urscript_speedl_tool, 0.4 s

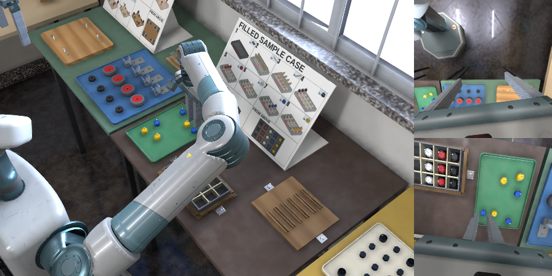R -47 1034 1024, -1 100 -1, -59 0 80, 24. L -606 817 1200, 0 100 0, -70 0 71, 128. Base. Camera 1093, 0 74 68, 100 1 0

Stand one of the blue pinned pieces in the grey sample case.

speedl(in_tool([0.001, -0.001, 0.006, -0.01, -0.01, 0.00]), a=5) # right
rq_move(208) # right
speedl(in_tool([0.000, 0.000, 0.000, 0.00, 0.00, 0.00]), a=5) # left
rq_move(0) # left
set_base([0.000, 0.000, 0.000])
